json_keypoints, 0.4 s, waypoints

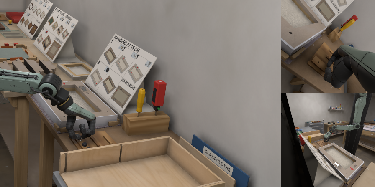R 378 -307 14, -5 -20 -98, 95 -31 2, 0, tips 22 44 129, 25 66 131, 8 52 84, -14 49 75. Camera -582 -1372 783, 72 60 -36, 67 -73 12
{"arm": {"points": [383.5, -283.1, 131.6, 368.5, -303.4, 13.8, 387.5, -309.7, 14.2], "thumb": [21.9, 44.2, 129.1], "index": [24.7, 65.7, 131.0], "middle": [8.1, 52.2, 84.0], "ring": [-13.8, 49.3, 75.0]}}

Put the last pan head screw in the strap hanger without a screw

{"arm": {"points": [383.6, -283.2, 136.0, 368.5, -303.5, 18.3, 387.5, -309.7, 18.6], "thumb": [22.0, 46.2, 128.1], "index": [24.9, 63.6, 130.2], "middle": [8.0, 52.1, 84.4], "ring": [-13.8, 48.8, 75.3]}}
